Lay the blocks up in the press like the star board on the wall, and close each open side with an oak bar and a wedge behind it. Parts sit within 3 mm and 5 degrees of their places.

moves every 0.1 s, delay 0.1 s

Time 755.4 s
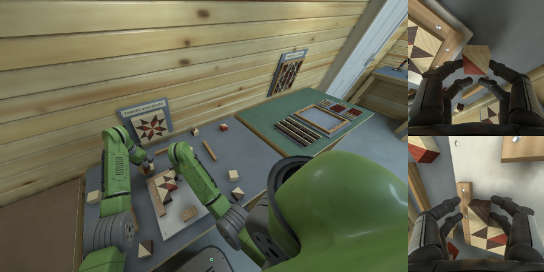C545 R468664348484595527548532418054t518465646i518535646m482535646r482466646e527630277 L426654351508598520408500538040t518528647i518472647m482486643r482513643e439617268

R501484503499499499500 L534500476499513500500
R503489513498496498500 L534500476499513499500
R505495524497493498500 L534500476500513499500
R506499533495491497500 L534500477500513500500
R508499541494489495500 L534500477499513500500
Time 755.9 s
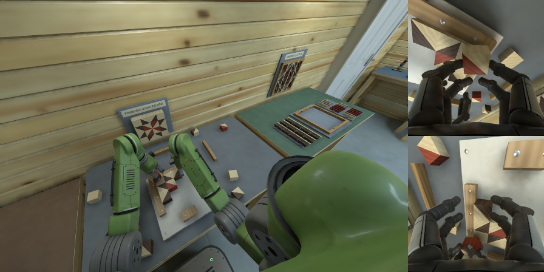C545 R470658353484596524553528420054t518465646i518535646m482535646r482466646e524626282 L443654339512598518419500559040t518528647i518472647m482486643r482513643e446622257

R509499547494487494500 L534500476499513500500
R509499550494487494500 L534500476499513500500
R509498550494487494500 L534500476499513499500
R509499548495487494500 L533500477499512499500
R509501545495487494500 L531500478500512500500
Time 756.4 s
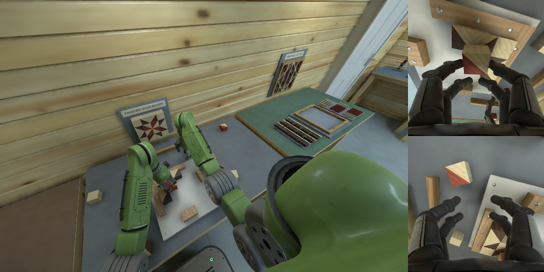C545 R474658377491599508572512431054t518465646i518535646m482535646r482466646e516613306 L461654327516598514435500576040t518528647i518472647m482486643r482513643e453624247

R507505537496489495500 L526500481500510500500
R505508529498492496500 L520500485500508500500
R503508519500495497500 L514499489499505499500
R502505510501497498500 L508499493499503499500
R501502503 L503500496
